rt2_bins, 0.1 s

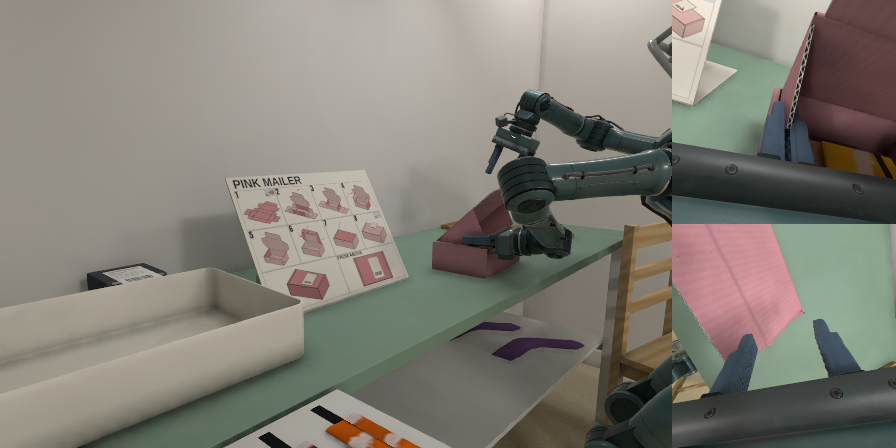R 508 -10 248, 36 11 -93, 93 -17 34, 58. L 507 171 92, 99 4 -9, 4 -100 4, 2. Base. Camera 0 1288 331, 64 -75 -17, -76 -65 0

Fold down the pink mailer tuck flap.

0 124 141 129 121 134 134 120 128 128 128 128 128 128 247 128 128 128
